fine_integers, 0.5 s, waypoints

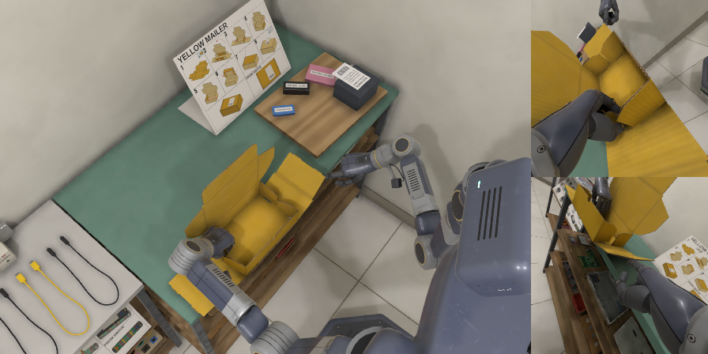R 426 -317 798, 18 14 -97, 76 61 22, 0, tips 36 83 86, 27 141 100, 5 40 64, -10 37 59, -21 38 55. L 570 103 796, 9 -1 -100, -3 100 -2, 0, tips 15 -46 122, 21 -59 124, 4 -59 124, -12 -59 121, -28 -60 109. Base. Camera 148 424 2039, 33 -41 -85, -78 -63 0
42649,-31661,79842,13173,27231,3055,0,3566,8286,8618,2734,14093,9967,538,4016,6384,-966,3735,5882,-2132,3756,5461,57047,10304,79639,-496,30467,-221,0,1543,-4555,12228,2091,-5895,12352,429,-5943,12438,-1202,-5934,12128,-2772,-6040,10899,0,0,0

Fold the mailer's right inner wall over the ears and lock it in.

43647,-28311,85743,11701,28552,1921,0,3587,8337,8625,2611,14693,9288,540,3952,6438,-978,3741,5853,-2102,3775,5559,56909,10331,78637,-448,30515,-76,0,1651,-5463,11898,2079,-5631,12330,433,-5812,12396,-1285,-5883,12073,-2703,-6122,10894,-2,0,0
